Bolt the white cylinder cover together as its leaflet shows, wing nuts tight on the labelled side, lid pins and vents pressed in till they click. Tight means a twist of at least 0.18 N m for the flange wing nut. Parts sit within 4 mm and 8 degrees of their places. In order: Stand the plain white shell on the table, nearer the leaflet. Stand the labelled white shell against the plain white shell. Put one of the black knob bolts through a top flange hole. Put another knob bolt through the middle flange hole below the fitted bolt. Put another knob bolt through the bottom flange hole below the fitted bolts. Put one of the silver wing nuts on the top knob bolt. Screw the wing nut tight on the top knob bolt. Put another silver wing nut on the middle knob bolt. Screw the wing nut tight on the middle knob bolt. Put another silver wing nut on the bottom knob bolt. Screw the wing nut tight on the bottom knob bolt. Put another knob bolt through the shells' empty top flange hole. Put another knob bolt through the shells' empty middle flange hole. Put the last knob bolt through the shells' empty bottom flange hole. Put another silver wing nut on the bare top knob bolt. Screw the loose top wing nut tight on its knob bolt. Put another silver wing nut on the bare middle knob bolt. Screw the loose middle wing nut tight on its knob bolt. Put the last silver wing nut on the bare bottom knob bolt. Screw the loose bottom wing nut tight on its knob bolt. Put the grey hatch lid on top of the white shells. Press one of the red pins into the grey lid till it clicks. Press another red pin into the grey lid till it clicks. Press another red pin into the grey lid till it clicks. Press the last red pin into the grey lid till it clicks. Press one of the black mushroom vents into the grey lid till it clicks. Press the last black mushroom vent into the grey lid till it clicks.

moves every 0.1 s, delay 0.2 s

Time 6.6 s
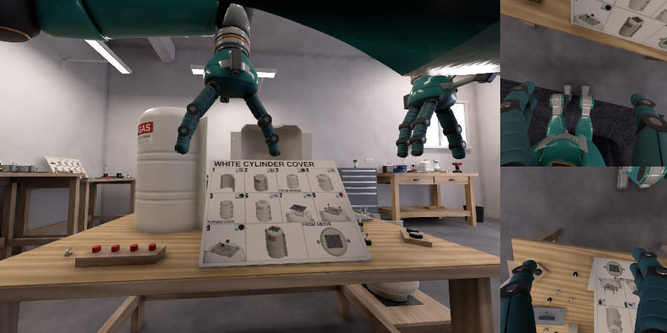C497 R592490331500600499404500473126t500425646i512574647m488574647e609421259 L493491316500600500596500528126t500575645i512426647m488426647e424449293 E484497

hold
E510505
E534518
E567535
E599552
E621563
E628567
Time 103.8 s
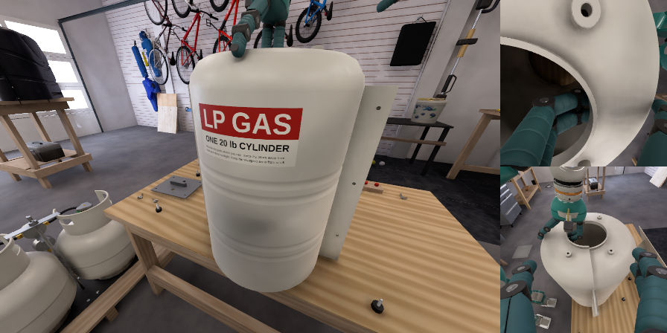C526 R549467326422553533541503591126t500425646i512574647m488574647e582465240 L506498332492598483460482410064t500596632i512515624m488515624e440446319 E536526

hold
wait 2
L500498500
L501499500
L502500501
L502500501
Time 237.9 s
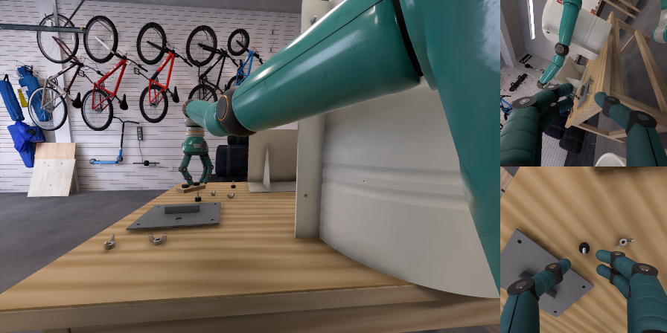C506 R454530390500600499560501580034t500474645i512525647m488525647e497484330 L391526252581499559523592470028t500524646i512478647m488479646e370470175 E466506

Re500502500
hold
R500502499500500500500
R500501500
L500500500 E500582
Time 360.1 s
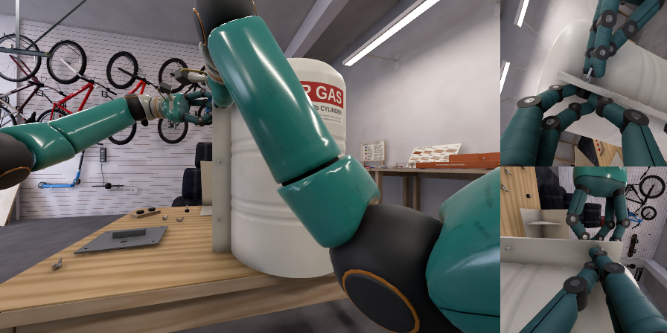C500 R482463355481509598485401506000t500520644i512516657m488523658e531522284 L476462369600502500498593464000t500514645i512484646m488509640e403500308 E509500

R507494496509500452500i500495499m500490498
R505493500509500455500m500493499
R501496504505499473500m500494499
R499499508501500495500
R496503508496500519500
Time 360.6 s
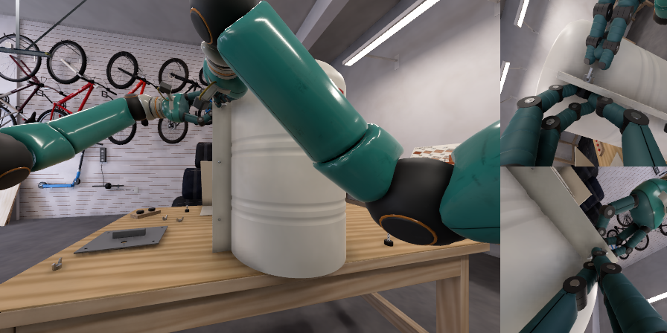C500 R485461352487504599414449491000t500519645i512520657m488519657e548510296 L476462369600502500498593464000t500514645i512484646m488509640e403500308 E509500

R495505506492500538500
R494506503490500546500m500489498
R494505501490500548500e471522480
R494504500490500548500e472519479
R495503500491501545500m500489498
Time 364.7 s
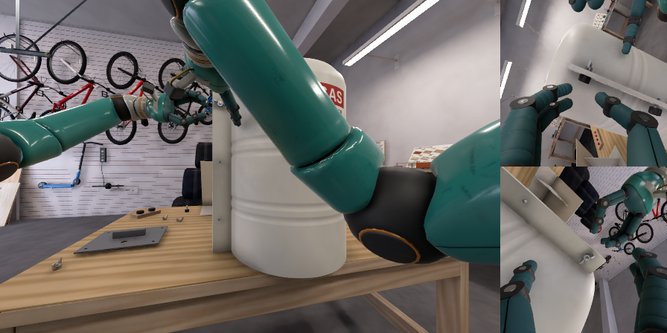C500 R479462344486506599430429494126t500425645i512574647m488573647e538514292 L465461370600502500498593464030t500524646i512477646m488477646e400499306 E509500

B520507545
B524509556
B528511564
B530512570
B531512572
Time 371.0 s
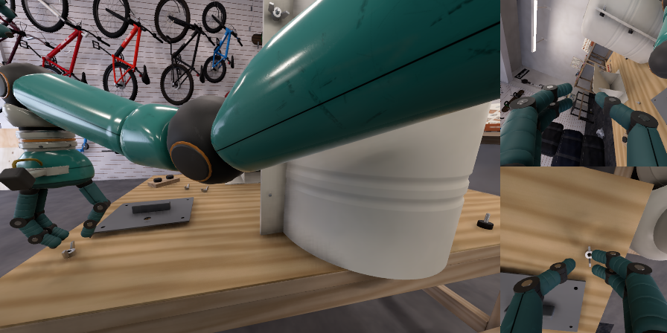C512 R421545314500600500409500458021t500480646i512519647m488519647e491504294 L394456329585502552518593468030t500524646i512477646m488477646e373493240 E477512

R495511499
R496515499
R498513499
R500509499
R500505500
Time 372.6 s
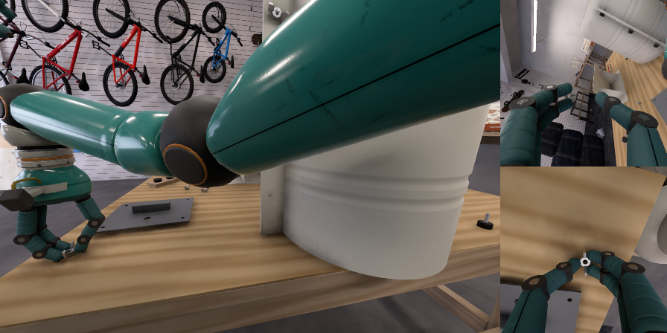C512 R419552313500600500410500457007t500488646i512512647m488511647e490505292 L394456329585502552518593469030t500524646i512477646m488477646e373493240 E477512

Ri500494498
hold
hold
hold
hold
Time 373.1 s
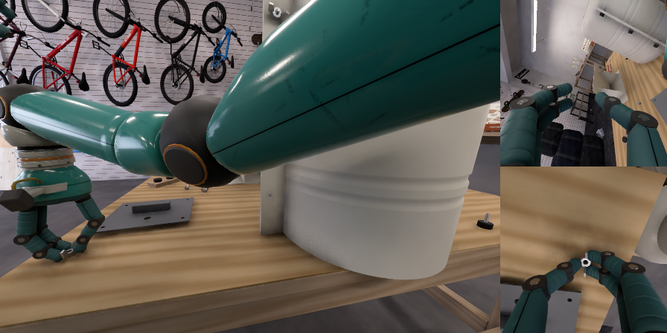C512 R419552313500600500410500457005t500489646i512512647m488510646e490505292 L394456329585502552518593469030t500524646i512477646m488477646e373493240 E477512

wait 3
R500499499
R500495499
R500488500
R500483501
R500482500
R500485500
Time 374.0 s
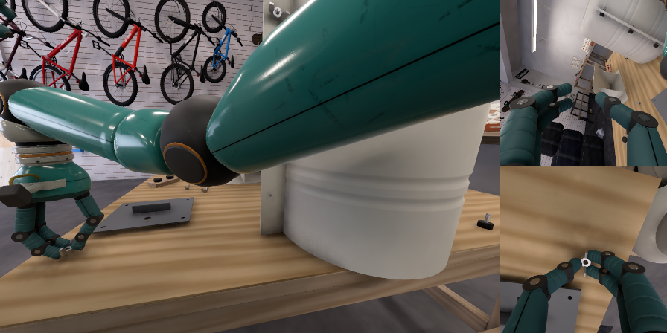C512 R419549313500600500410500457005t500489646i512512647m488510646e490504293 L394456329585502552518593468030t500524646i512477646m488477646e373493240 E477512

R500492500
hold
hold
R500495500501499503500
R500488500503499507500
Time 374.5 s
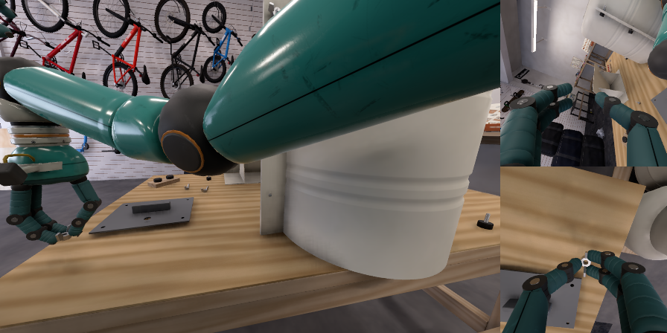C512 R419543313500600500410500457005t500489646i512512647m488510646e489502293 L394456329585502552518593469030t500524646i512477646m488477646e373493240 E477512

R501480500505500512500
R502472499507501517500
R502465499509500522500
R502459499511500525500
R502455499511500527500
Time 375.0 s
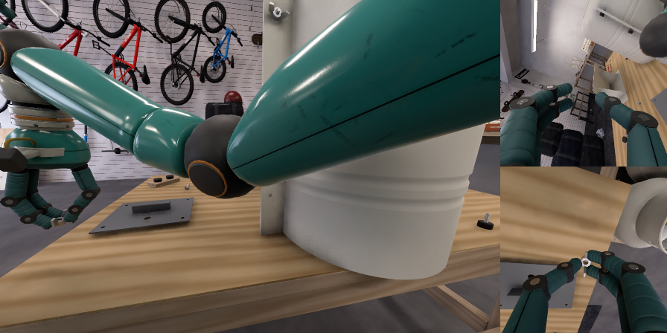C512 R419534313482598507411487456005t500489646i512512647m488510646e495510295 L394456329585502552518593468030t500524646i512477646m488477646e373493240 E477512

R502455499511500528500
R502455499512500529500
R502457499512500527500
R501463499510500524500
R500470500508500520500
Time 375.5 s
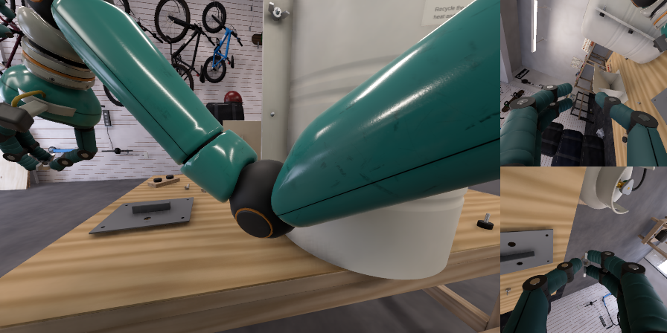C512 R419510313436572526427454450005t500489646i512512647m488510646e507523297 L394456329585502552518593469030t500524646i512477646m488477646e373493240 E477512

R500479500506500514500
R500486500504499509500
R500494500
R500498500501500501500
hold
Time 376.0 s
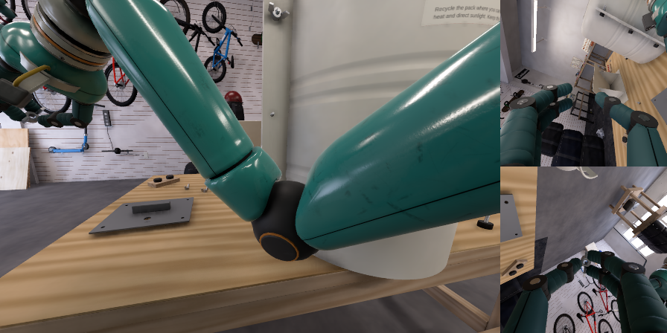C512 R419494313417544534445440442005t500489646i512512647m488510646e513528296 L394456329585502552518593468030t500524646i512477646m488477646e373493240 E477512

hold
B499500499
B497500493
B492499481
B487499468
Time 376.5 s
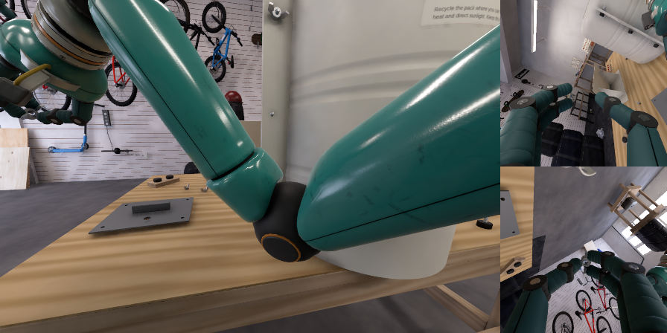C512 R419494313416543534445440442005t500489646i512512647m488510646e513529296 L394456329585502552518593468030t500524646i512477646m488477646e373493240 E477512

B482498456
B477498445
B474498437
B471499430
B470499427
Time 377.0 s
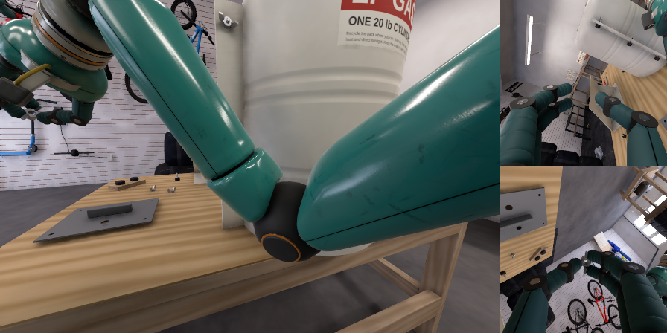C512 R419494313416543534445440442005t500489646i512512647m488510646e510529297 L394456329585502552518593468030t500524646i512477646m488477646e371493238 E477512

B469499426
B470498428
B472498432
B475499439
B478499447
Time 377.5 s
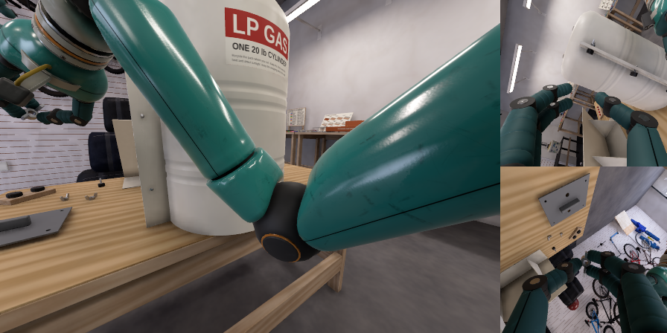C512 R419493313416543534445440442005t500489646i512512647m488510646e510529297 L394456329585502552517593469030t500524646i512477646m488477646e371493238 E477512

B483499458
B488499469
B493499482
hold
hold
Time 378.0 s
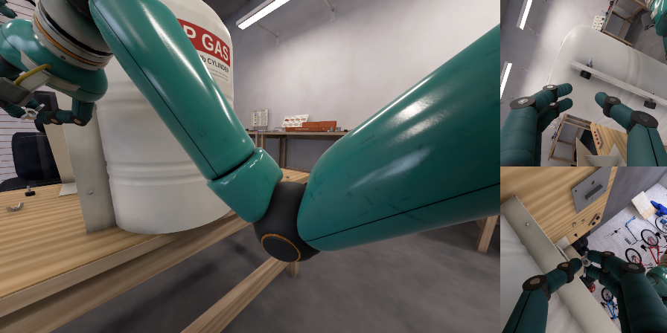C512 R419493313416543534445440442005t500489646i512512647m488510646e512529296 L394456329585502552517593469030t500524646i512477646m488477646e372493240 E477512

hold
hold
hold
E505498
E526490
E558478
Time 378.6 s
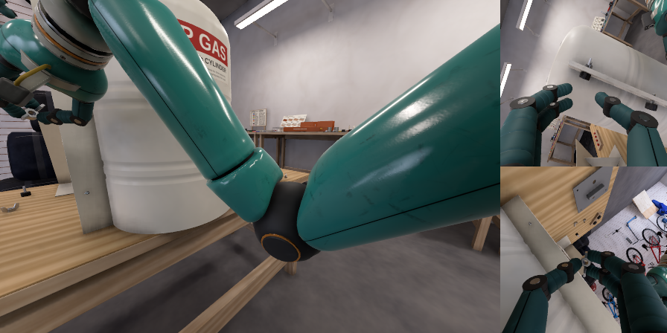C512 R419493313416543534445440442005t500489646i512512647m488510646e513529296 L394456329585502552518593468030t500524646i512477646m488477646e373493240 E477512

E586467
E599461
E590465
E561476
hold
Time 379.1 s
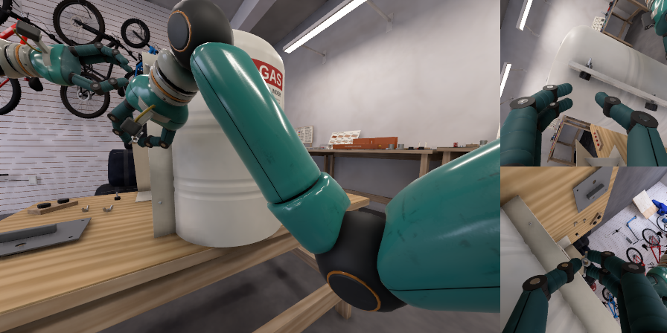C505 R451497334431543558430440462005t500489646i512512647m488510646e534532289 L432459357597502524507593465030t500524646i512477646m488477646e384496280 E495505

hold
hold
hold
hold
hold
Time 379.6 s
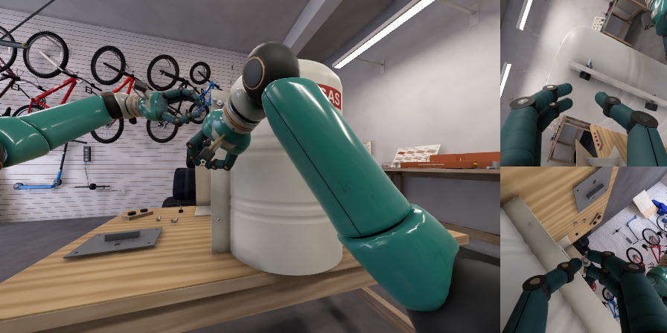C500 R475499343445543572424440477005t500489646i512512647m488510646e547534281 L461461369600502503499593464030t500524646i512477646m488477646e398498304 E508500

R502500500501503501500
R504501500502506503500
R507501499504511505500
R511502499506515508500
R514503499508517512500
R516503499510517515500
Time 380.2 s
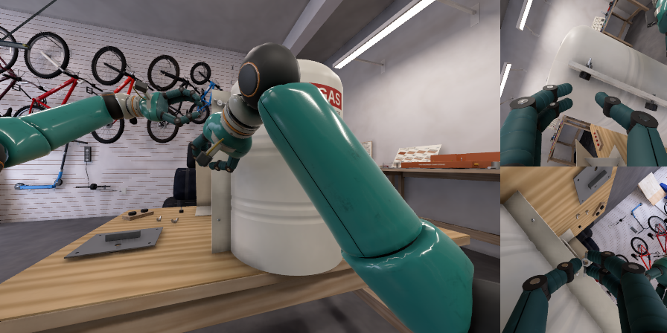C500 R477499343452536580425436484005t500489646i512512647m488510646e546536278 L461461369600502503499593464030t500524646i512477646m488477646e398498304 E508500

R516503499511514515500
R514503500511511514500
R510502500508507510500
R506501500505503507500
R503501500503501504500
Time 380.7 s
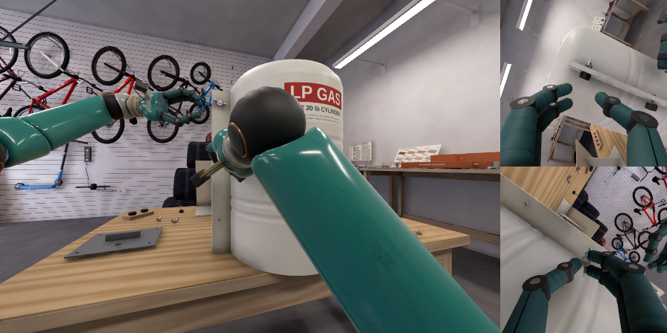C500 R486500343469510594441420489005t500489646i512512647m488510646e547548263 L461461369600502502499593464030t500524646i512477646m488477646e398498304 E508500

hold
hold
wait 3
R500500501
hold
hold
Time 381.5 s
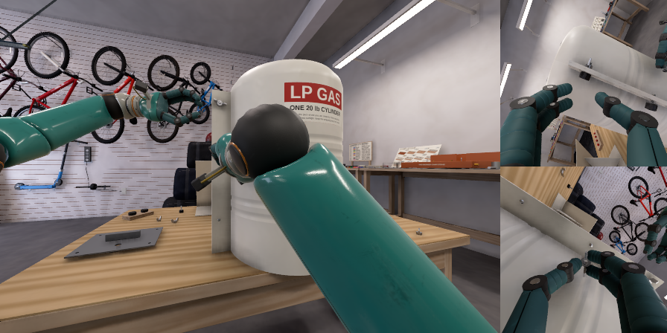C500 R487500343470505595444418487005t500489646i512512647m488510646e548551259 L461461369600502503499593464030t500524646i512477646m488477646e398498304 E508500

hold
L500507500499500501500t500498499m500501500
L501516501498500503500t500494498i500504499m500504499
L502528502496501506500t500498500i500501500m500501500
L502539503494501508500t500495499i500504499m500504499
L502549504493500509500t500502501i500499501m500499501
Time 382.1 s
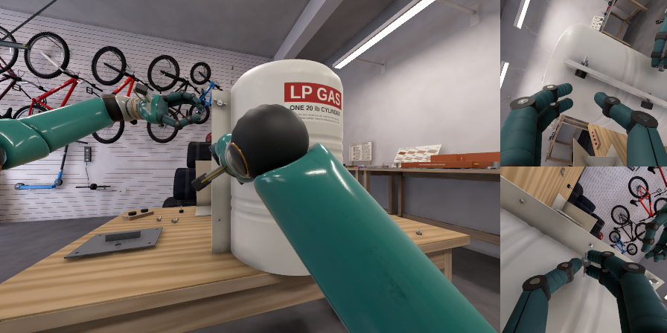C500 R487500343470505595444418487005t500489646i512512647m488510646e548551259 L461465369600504503497593463027t500522645i512477646m488479646e398499303 E508500

L503556504492501511500i500499501
L503559505491501512500e501507498
L503559505492500513500m500499500e501505499
L503559505492500513500t500501500e504506500
L503559504492500513500
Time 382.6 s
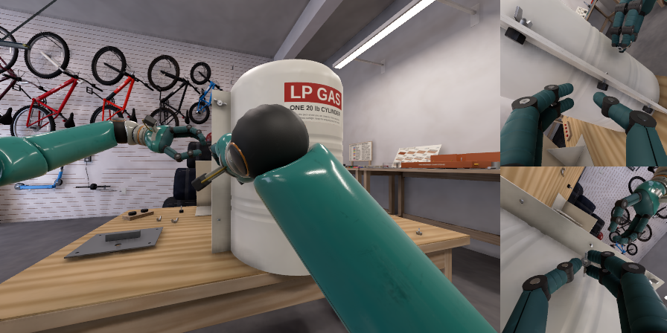C500 R487500343470506595444418487005t500489646i512512647m488510646e548551259 L463492371598522499480585450027t500522645i512478647m488479647e398504302 E508500

L503559505493500514500
L504558505494501514500
L503552504494501513500
L503545503495500511500
L502531503497500508500
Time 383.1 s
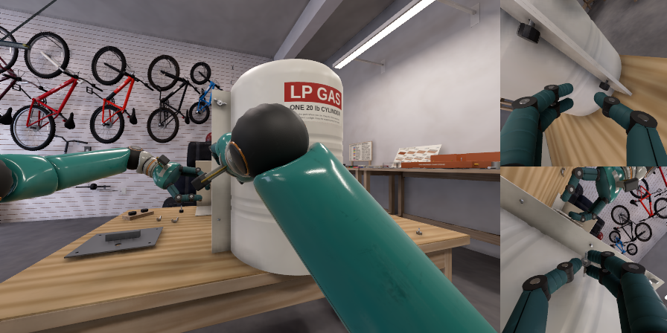C500 R487500343470505595444418487005t500489646i512512647m488510646e548551259 L464525373589545493460569440028t500523645i512478647m488478647e403508303 E508500

L501519502498500505500
L501509501
L501503500500500501500
hold
hold
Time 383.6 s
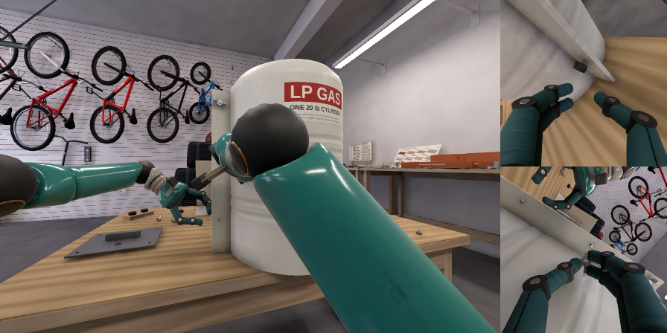C500 R487500343470505595444418487005t500489646i512512647m488510646e548551259 L465541374583555490452560436028t500523645i512478647m488478647e408509306 E508500

hold
hold
L500494500t500506500i500494500m500494500
L499487500501500499500
L499477499502501496500m500495500
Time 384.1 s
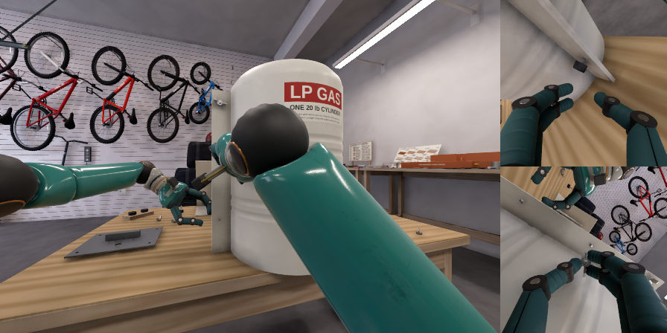C500 R487500343470505595444418487005t500489646i512512647m488510646e548551259 L465541374582556490452560436028t500523645i512478647m488478647e408509306 E508500

L500469499502501494500
L500459500503502492500e494488501
L500452499505503490500
L500452498507504487500
L500454498508505483500
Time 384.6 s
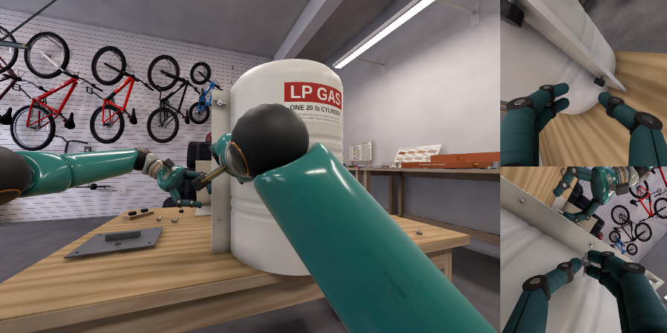C500 R487500343470505595444418487005t500489646i512512647m488510646e548551259 L465523374588547490457568440040t500529645i512472647m488472647e405505306 E508500

L500463497509506480500
L502473495510506478500
L503483494509505479500
L503491493508505482500
L502497494506504487500
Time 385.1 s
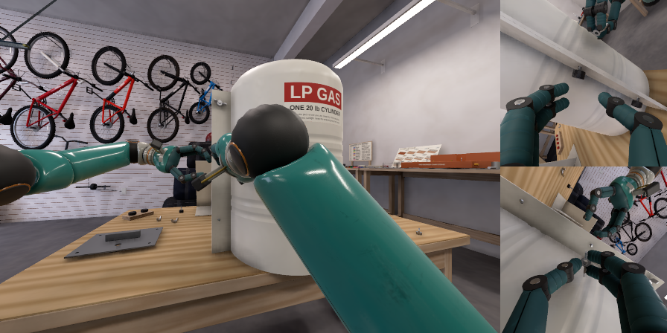C500 R487500343470505595444418487005t500489646i512512647m488510646e548551259 L466502372598516487480588457040t500529645i512472647m488472647e406505306 E508500

L502499496503502492500
L501500498501501496500
hold
hold
hold
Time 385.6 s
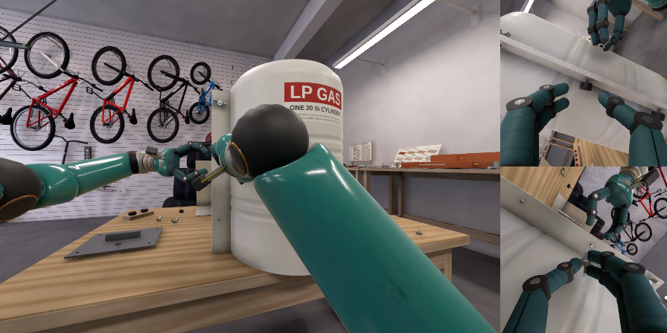C500 R487500343470505595444418487005t500489646i512512647m488510646e548551259 L466500370599500483494593464040t500529645i512472647m488472647e410511306 E508500

L497501499499501504500t500495500i500505500m500505500
L493504497498502508500
L491511497495501512500t500495500i500505500m500505500
L491521497493500517500t500493498i500506498m500506498
L493533500491499521500t500499500i500501500m500501500
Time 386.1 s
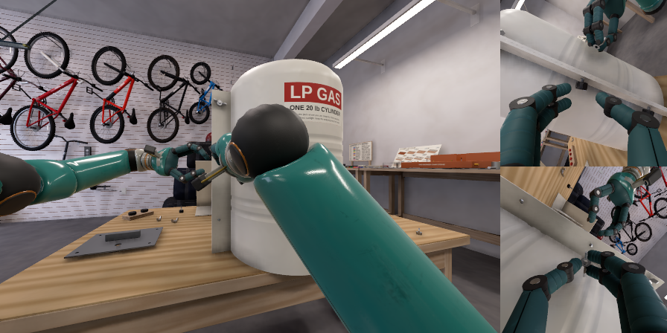C500 R487500343470505595444418487005t500489646i512512647m488510646e548551259 L464502369598507481486592462032t500525645i512476647m488476647e409509306 E508500

L496542503491497522500e494493499
L501549506491493521500i500499501e495499498
L504551509492491519500
L506547509494491516500
L506538509496492513500
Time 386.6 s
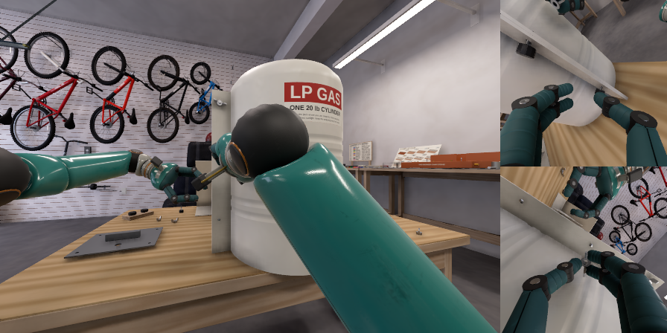C500 R487500343470505595444418487005t500489646i512512647m488510646e548551259 L462524370590541484457572446028t500523645i512478647m488478647e405506305 E508500

L505526507497494509500
L503516505498496505500
L502508502499498503500
hold
L500500500
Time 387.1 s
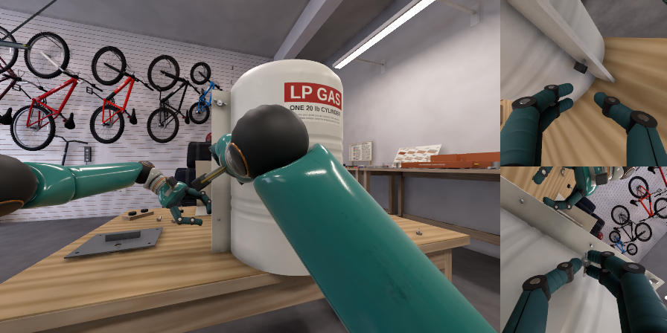C500 R487500343470505595444418487005t500489646i512512647m488510646e548551259 L465541374583555490452560436028t500523645i512478647m488478647e408509305 E508500

hold
hold
L503502499
L507504497
L511507495
L512508494501501500500
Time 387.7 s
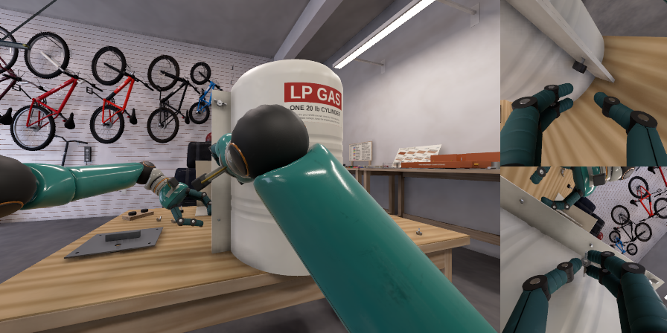C500 R487500343470505595444418487005t500489646i512512647m488510646e548551259 L466542373582556490451560436028t500523645i512478647m488478647e408509305 E508500

L510506493
L507503492
L503502493
L501500495
L501500496
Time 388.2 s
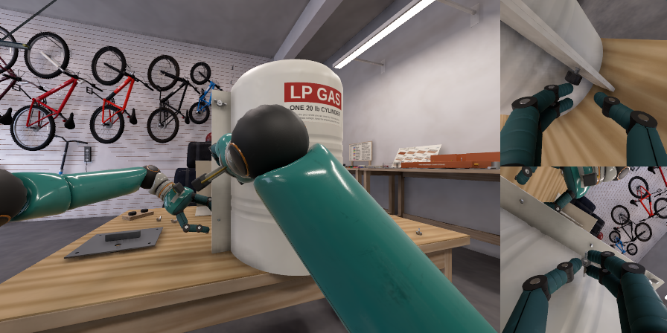C500 R487500343470505595444418487005t500489646i512512647m488510646e548551259 L471545370582556490451560437028t500523645i512478647m488478647e407513303 E508500

L501500497
L501500498
hold
hold
L500500500
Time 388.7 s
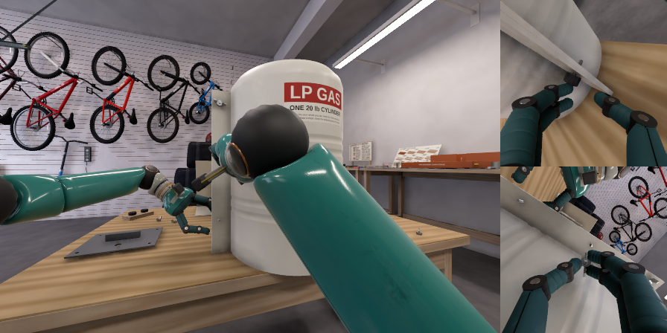C500 R487500343470505595444418487005t500489646i512512647m488510646e548551259 L471545368582556490451560437028t500523645i512478647m488478647e406514302 E508500

hold
hold
hold
hold
hold
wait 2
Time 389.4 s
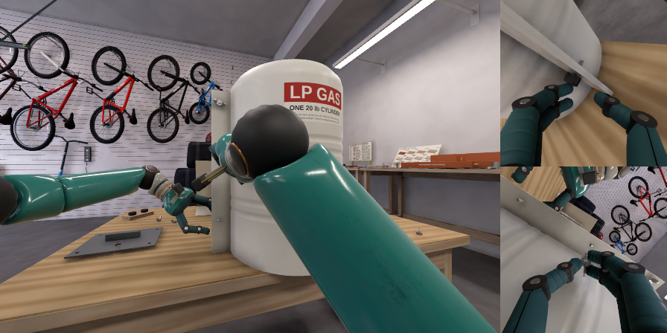C500 R487500343470505595444418487005t500489646i512512647m488510646e548551259 L471545368582556490451560437028t500523645i512478647m488478647e406514302 E508500

hold
hold
hold
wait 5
L497498501t500504500i500497500m500497500
L493496503t500506500i500494500m500494500
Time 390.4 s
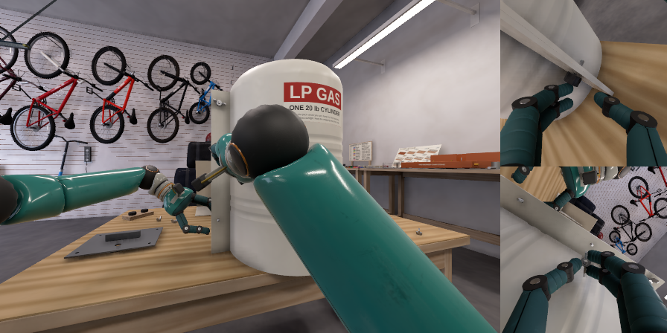C500 R487500343470505595444418487005t500489646i512512647m488510646e548551259 L471545368582556490451560437028t500523645i512478647m488478647e406514302 E508500

L487491504500500499500
L481487504501500498500
L473479502502501496500
L467473500503502493500
L465466496505503489500e483489495
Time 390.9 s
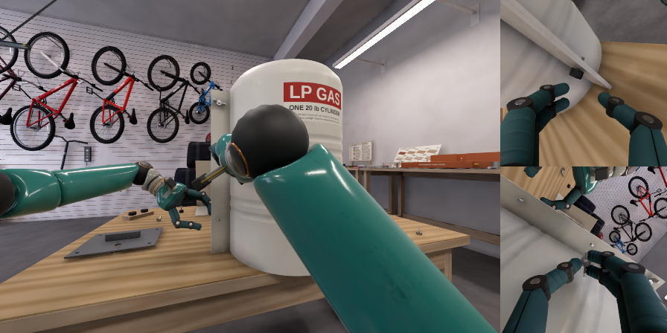C500 R487500343470505595444418487005t500489646i512512647m488510646e548551259 L464540370583554490452562438039t500529645i512472647m488472647e404512302 E508500

L468461494507504485500e485490495
L478456495508505482500e493493498
L492456497509506480500
L510459499509506480500
L525463502509505480500
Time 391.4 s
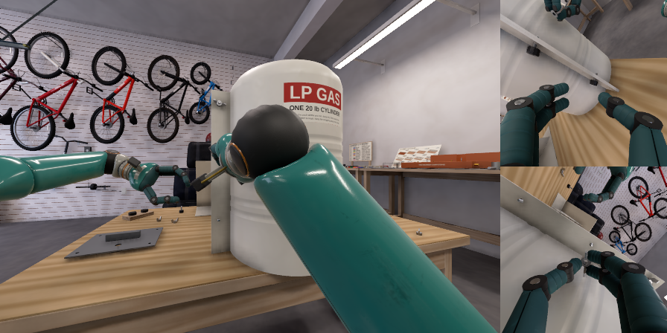C500 R487500343470505595444418487005t500489646i512512647m488510646e548551259 L449518368594532489467580449040t500529645i512472647m488472647e397507300 E508500

L533472504507505483500
L533481504505504487500
L526489503504502491500
Rt500506497i500494498m500498500 L517494502502501495500
L508497502501500497500
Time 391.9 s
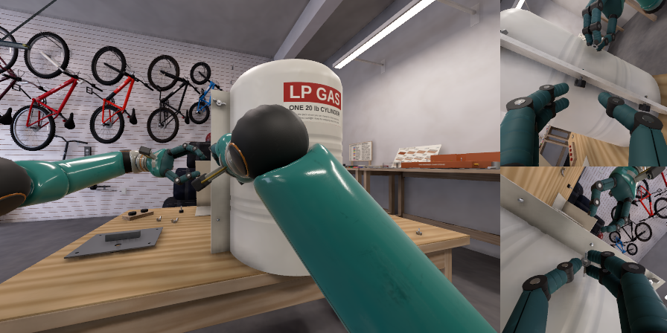C500 R487500343470505595444418487005t500489646i512512647m488510646e548551259 L463502369599503483491592463040t500529645i512472647m488472647e407509305 E508500

hold
L500501500500500500500
hold
Lt500496500i500504500m500504500
L503501500t500493499i500506499m500506499
L506502501499501500500t500498500i500503500m500503500
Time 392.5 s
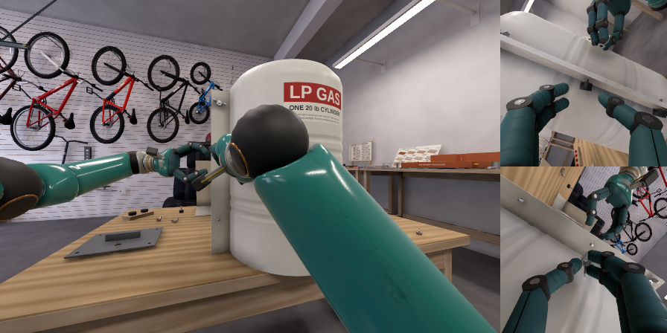C500 R487500343470505595444418487005t500489645i512512647m488510647e548551259 L467501370599500483494593465040t500529645i512472647m488472647e410510306 E508500

L511503502t500492498i500507498m500507498
L514503502499501501500t500501500i500500501m500499500
L514502500t500502501i500499501
L513501498m500497501
L510501498i500499500
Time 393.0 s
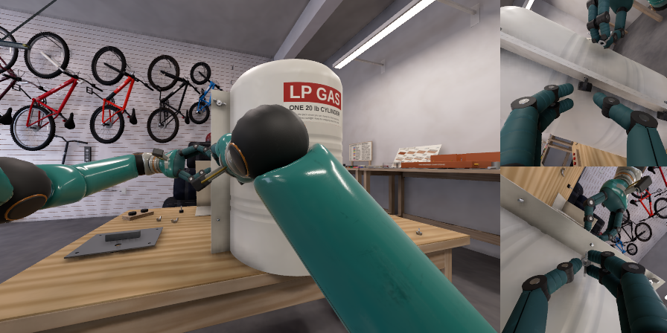C500 R487500343470505595444418487005t500489645i512512647m488510647e548551259 L471502370598500481493593464026t500521644i512479646m488479646e413510307 E508500

L507500499
hold
hold
hold
Rt500505498m500497498 Lt500495500i500506500m500505500
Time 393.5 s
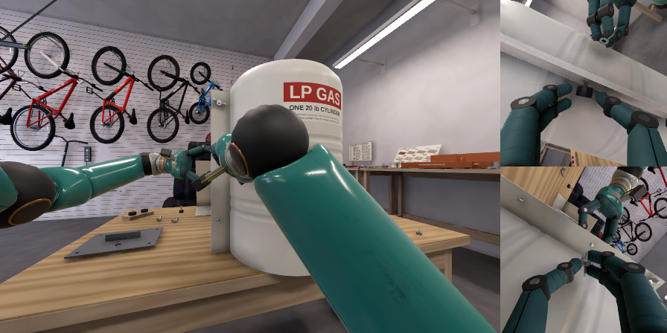C500 R487500343470505595444418487005t500489645i512512647m488510647e548551259 L476502370598501481492593463032t500525646i512476647m488476647e414512307 E508500

hold
Lt500495500i500506500m500505500
Lt500495500i500506500m500505500
Lt500495500i500506500m500505500
Lt500495500i500503500m500505500
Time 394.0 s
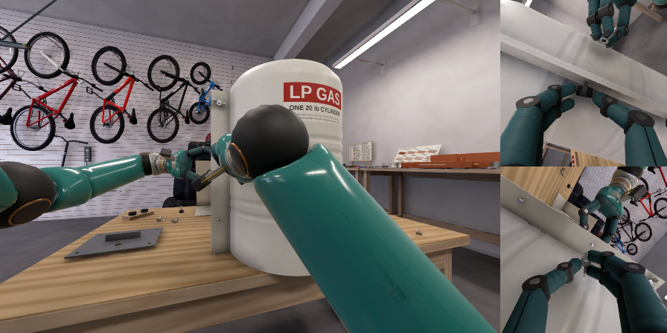C500 R487500343470505595444418487005t500489645i512512647m488510646e548551259 L476502370598501481492593463021t500520646i512482647m488481647e414512307 E508500

Lt500500499i500501499m500505500
Lt500501499m500505500
Lm500505500
Lm500505500
Lm500505500
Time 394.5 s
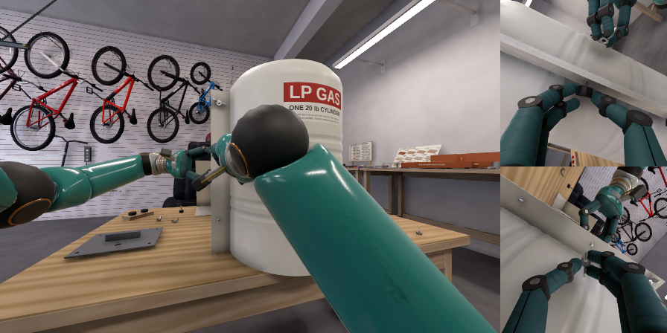C500 R487500343470505595444418487005t500489645i512512647m488510646e548551259 L476502370598501481492593463016t500519645i512483647m488488647e414512307 E508500

Lm500505500
Lt500494498i500505498m500504498
Lt500483493i500514495m500511494
Lt500473486i500522490m500518489
Lt500474486i500526488m500517490
